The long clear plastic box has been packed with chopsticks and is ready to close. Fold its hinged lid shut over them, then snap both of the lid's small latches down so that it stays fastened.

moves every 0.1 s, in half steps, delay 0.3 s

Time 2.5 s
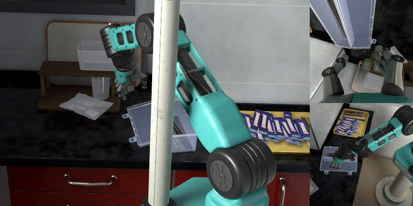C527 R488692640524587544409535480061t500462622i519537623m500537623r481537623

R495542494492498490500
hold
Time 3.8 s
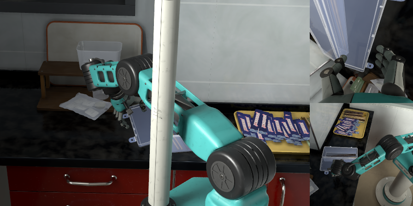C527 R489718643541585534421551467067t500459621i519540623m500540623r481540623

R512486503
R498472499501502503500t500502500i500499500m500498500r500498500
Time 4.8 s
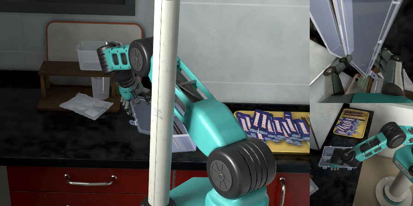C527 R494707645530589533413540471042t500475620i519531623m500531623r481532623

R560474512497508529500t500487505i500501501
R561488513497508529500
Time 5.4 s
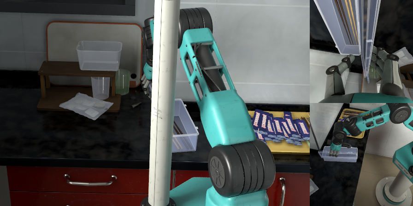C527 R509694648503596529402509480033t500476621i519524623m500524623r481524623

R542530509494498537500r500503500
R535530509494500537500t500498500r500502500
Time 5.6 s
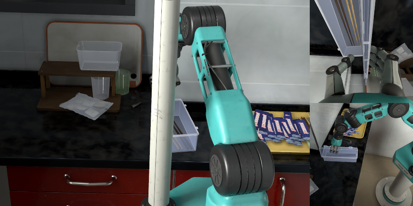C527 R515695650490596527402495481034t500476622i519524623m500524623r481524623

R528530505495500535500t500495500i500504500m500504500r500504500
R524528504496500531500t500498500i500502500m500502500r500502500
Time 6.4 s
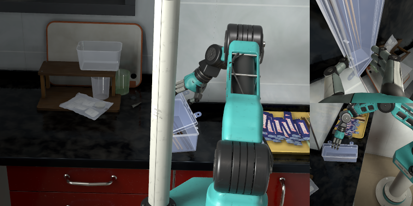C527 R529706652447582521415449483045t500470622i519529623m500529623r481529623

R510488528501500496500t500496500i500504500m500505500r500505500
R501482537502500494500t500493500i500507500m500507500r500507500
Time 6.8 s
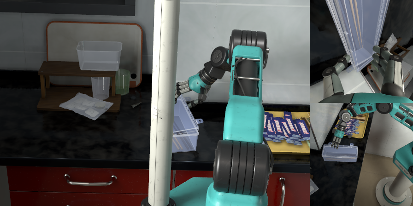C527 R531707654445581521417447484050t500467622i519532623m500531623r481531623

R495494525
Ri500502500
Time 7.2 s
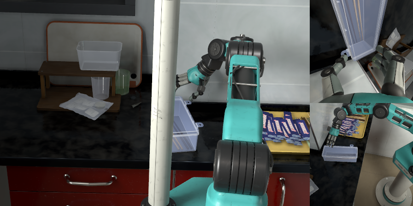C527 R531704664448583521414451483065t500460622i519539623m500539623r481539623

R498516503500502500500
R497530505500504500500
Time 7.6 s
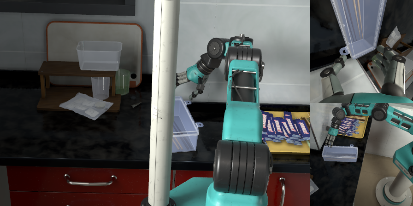C527 R531704665448583521414451483067t500458622i519541623m500540623r481540623

R500530500
R500524500t500502500i500498500m500497500r500498500
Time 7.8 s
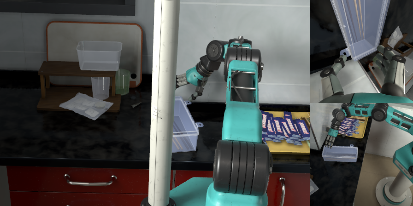C527 R531707665449583522414451484067t500458622i519541623m500540623r481540623

R497518501t500503500m500498500
R497514501t500511499i500495500m500494500r500494500
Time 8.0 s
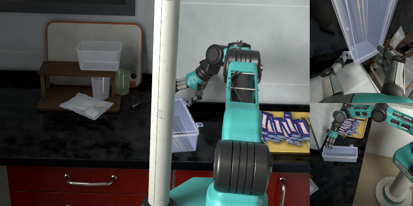C527 R531711665449583522414451484067t500458622i519541623m500540623r481540623

Rt500502500i500498500m500499500r500498500
Rt500506500i500495500m500496500r500496500
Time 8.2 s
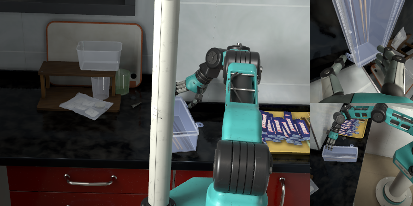C527 R531714665449583522414451485067t500458622i519541623m500540623r481540623

R498506499t500502500m500498500r500498500
Rt500505500i500492500m500496500r500496500
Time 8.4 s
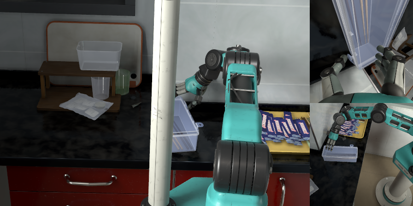C527 R531715665449583522414451484062t500461622i519540623m500538623r481538623

Rm500496500
Rt500505500r500497500
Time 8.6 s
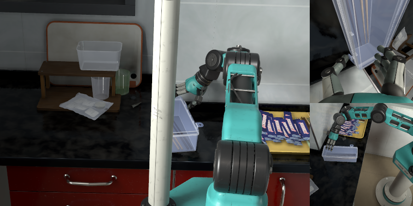C527 R531715665449583522414451485059t500463622i519541623m500537623r481537623

Ri500491500m500497500r500497500
Rt500505499i500490500m500497500r500497500
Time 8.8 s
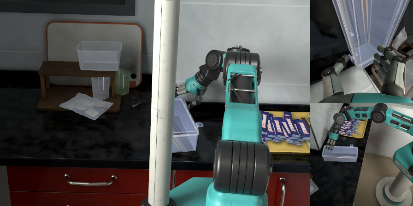C527 R531715665448583522414451485057t500464622i519541623m500535623r481535623

Rm500497500r500497500
Rt500505499i500489500m500496500r500497500
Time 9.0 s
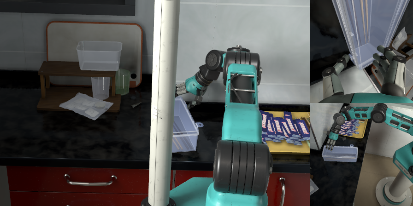C527 R531715665448583522414451485052t500466622i519541622m500532623r481533623

Rt500506500i500488501m500495500r500497500
Rt500505500
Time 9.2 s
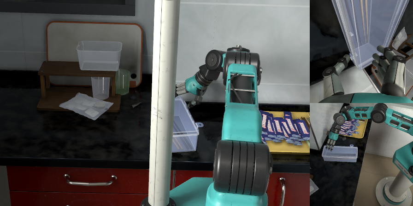C527 R531715665448583522414451485050t500468622i519540622m500532623r481531623

Rt500504500i500489500m500496500r500499500
R502502501t500501500i500492500m500499500r500503500
R507494500t500494500i500497500m500505500r500508500
R512480486t500490500i500501500m500509500r500512500
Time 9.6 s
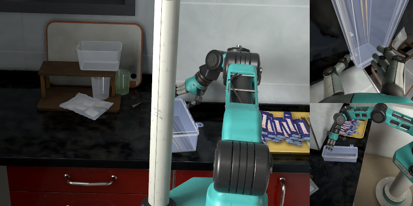C527 R531715665448583522415450485048t500469622i519540623m500531623r481528623

R514468469t500490500m500509500r500510500
R516462441498498499500m500506500
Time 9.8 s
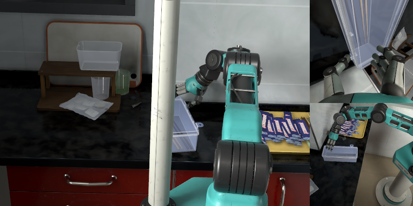C527 R531714665448583522415450485048t500469622i519540623m500531623r481529623

R518464413497498498500m500503500
R515468399497498498500
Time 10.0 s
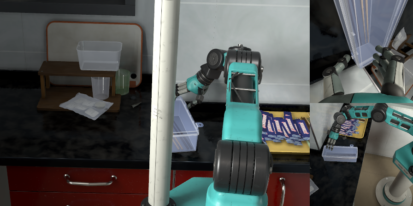C527 R532713664448583522414451485055t500465622i519538623m500535623r481535623

R512478397496498499500
R511488399496498499500
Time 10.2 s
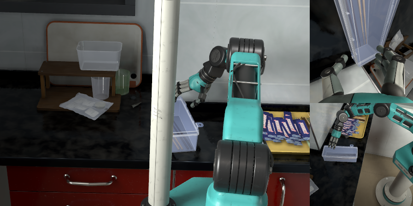C527 R534709658449583521414451484065t500460622i519540623m500539623r481540623

R511494406497498498500
R508502431497498498500
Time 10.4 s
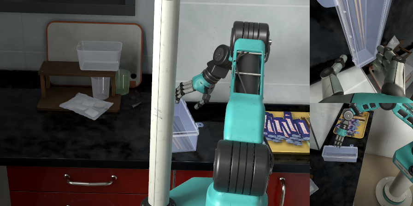C527 R536705647449584521414451484067t500459622i519540623m500540623r481540623

R504506459496498499500
R501506481
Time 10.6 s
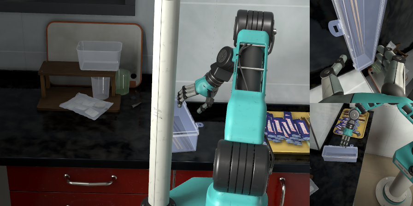C527 R537703636449584520414451484067t500458622i519540623m500540623r481540623

hold
hold
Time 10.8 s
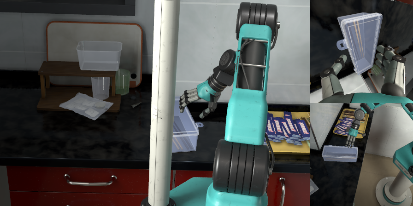C527 R538703628450584519414452484067t500458622i519540623m500540623r481540623

hold
R499512497
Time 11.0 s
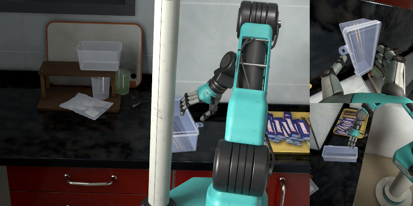C527 R538704625449584517414452484067t500458622i519540623m500540623r481540623

R501526496
R501534496
R501534498
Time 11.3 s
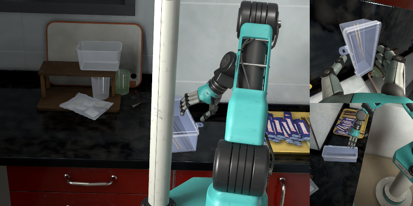C527 R538704625449585517414452484067t500458622i519540623m500540623r481540623

R500528500
R500524500t500503500i500498500m500498500r500498500
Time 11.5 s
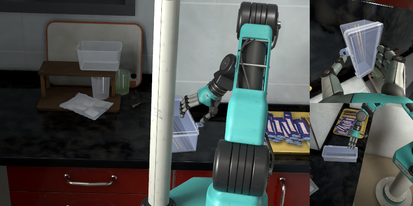C527 R538707625449585517414452484067t500458622i519540623m500540623r481540623

R497518501t500504500
R497514501t500511500i500495500m500495500r500495500
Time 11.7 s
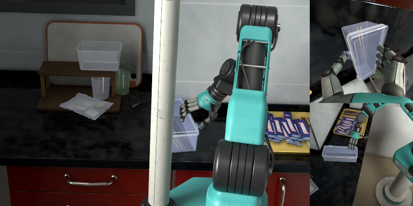C527 R538710624449585517414452484067t500458622i519540623m500540623r481540623

R498508499t500499500i500499500m500499500r500499500
R498506499t500504500i500495500m500497500r500497500
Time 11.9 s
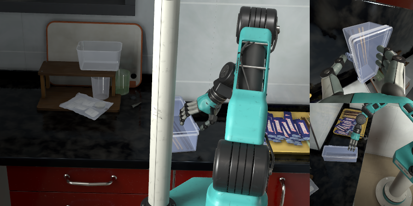C527 R538713624449585517414452484067t500459622i519540623m500540623r481540623

hold
Rt500505500i500493501m500497500r500497500
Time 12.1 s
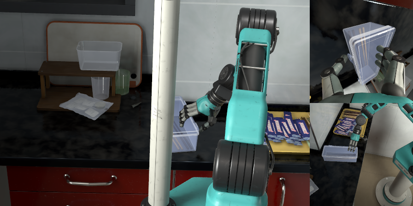C527 R538714625449584517414452484062t500462622i519540623m500538623r481538623

Rt500505500i500492501m500497500r500497500
Rt500505500m500497500r500497500
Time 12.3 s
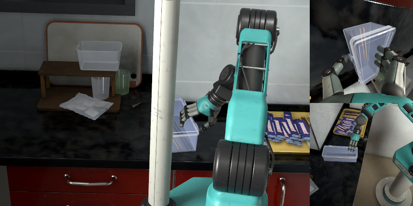C527 R538715625449584517414451484060t500462622i519541622m500537623r481537623

Rt500505499r500497500
Rt500505499i500491500m500497500r500497500
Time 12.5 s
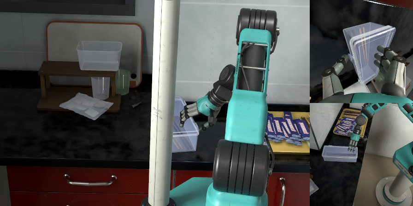C527 R538715624449584517414451484058t500463622i519541622m500536623r481536623

Rt500505499i500490500m500497500r500497500
Rt500505500m500497500r500497500
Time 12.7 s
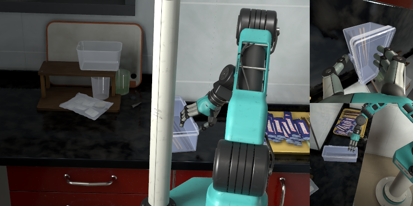C527 R538715624449584517414451484055t500465622i519540623m500534623r481534623

Rt500506500i500489500m500496500r500497500
Rt500507500i500488500m500495500r500497500
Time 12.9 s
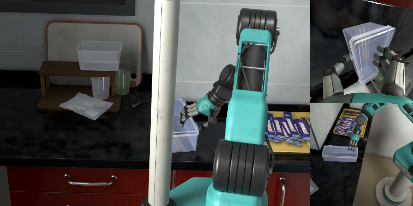C527 R538715624449584517414451484052t500467622i519540623m500533623r481533623

R501502498t500503501i500491501m500498501r500500501
R504498501t500488504i500503503m500510503r500514503
R509484501t500476503i500516502m500525501r500526502
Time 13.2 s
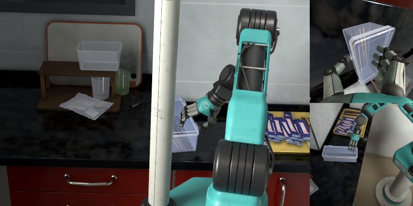C527 R538715624449584517414451484050t500468621i519540623m500533623r481531623

R511464502t500471500i500522500m500528499r500529499
R511446502503500492500i500516498m500520497r500519497
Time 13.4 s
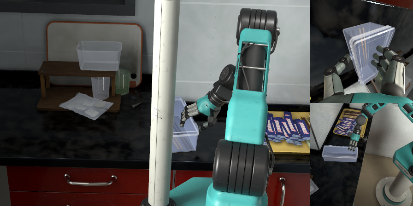C527 R538714624449584517414451485049t500469622i519539623m500532623r481529623

R508432503504500483500t500485496i500510497r500511497
R503426499503500478500i500505499
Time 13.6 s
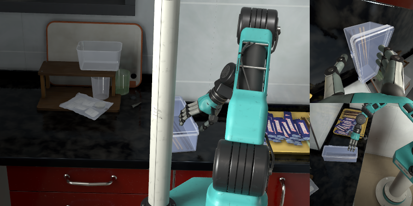C527 R539712625449584517414451484078t500455626i519548626m500548626r481547626

R500424500503500478500
R500430500504500481500i500501500
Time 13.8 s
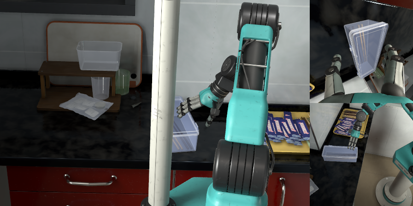C527 R540707625451585518413453484101t500443625i519558625m500559624r481558625

R497442501504500483500
R497458501501500488500
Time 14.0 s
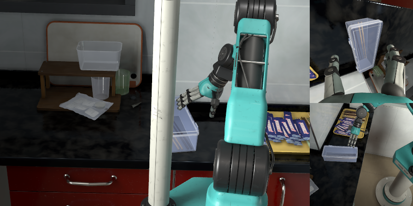C527 R541699625458589519410461483106t500438623i519562623m500562623r481561623

R498474499500500493500
R500486500
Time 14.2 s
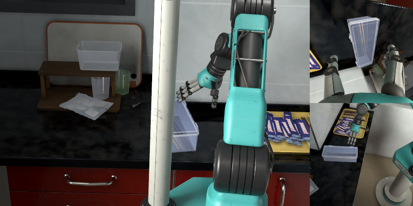C527 R541690625466592521406469483106t500436622i519563623m500562623r481562623

hold
hold
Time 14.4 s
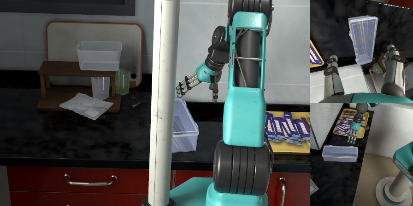C527 R541686625470593521405473483106t500436622i519563623m500562623r481562623

hold
hold
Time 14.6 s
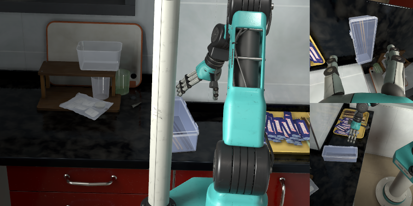C527 R541685625470593521405474483106t500436622i519563623m500562623r481562623

hold
hold
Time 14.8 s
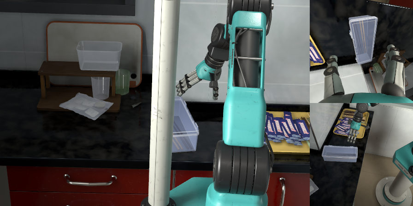C527 R541685625470593521405474483106t500436622i519563623m500562623r481562623

hold
hold
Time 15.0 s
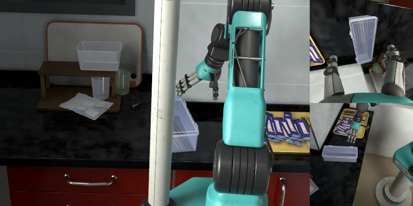C527 R541685625470593521405474483106t500436622i519563623m500562623r481562623

hold
hold
